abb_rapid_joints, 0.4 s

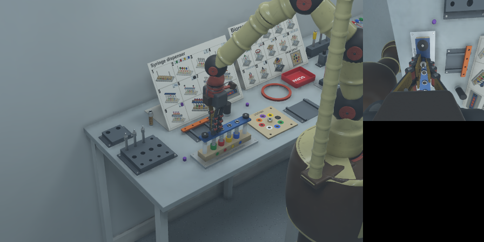R joints -37 3 36 102 0 38 -54, 411 290 140, 0 0 -100, 100 3 0, 13. Torso joints 271. Base. Camera -959 1381 1460, 66 -45 -59, -57 -82 -1
MoveAbsJ [-37.3,3.4,36.5,102.2,-0.1,37.9,-54.1], vmax, fine, tool0;
g_MoveTo 12.6;
Set_torso [271.4];
Set_base [0.0,0.0,0.0];

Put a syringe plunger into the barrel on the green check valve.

MoveAbsJ [-37.4,3.5,36.5,102.2,-0.1,37.9,-54.1], vmax, fine, tool0;
g_MoveTo 27.8;
Set_base [0.0,0.1,0.0];
